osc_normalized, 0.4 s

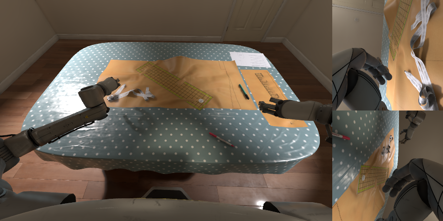R 497 -431 217, 81 -2 -59, 3 100 1, 49, tips 13 18 134, 26 83 136, 7 83 135, -11 43 71. L 675 345 115, 51 49 -71, -77 62 -14, 59, tips 12 -13 134, 26 -88 135, 7 -88 135, -11 -44 72. Camera 127 2 663, 59 2 -80, 3 -100 0

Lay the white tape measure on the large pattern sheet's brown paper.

[-0.086, -0.533, 0.024, 0.004, -0.023, -0.154, 0.06, 0.000, 0.000, 0.000, 0.000, 0.000, 0.000, 0.000, 0.000, 0.000, 0.000, 0.000, 0.000, 0.012, 0.000, -0.018, 0.011, 0.005, -0.005, -0.14, 0.000, 0.000, 0.000, 0.000, 0.000, 0.000, 0.000, 0.000, 0.000, 0.000, 0.000, 0.000]
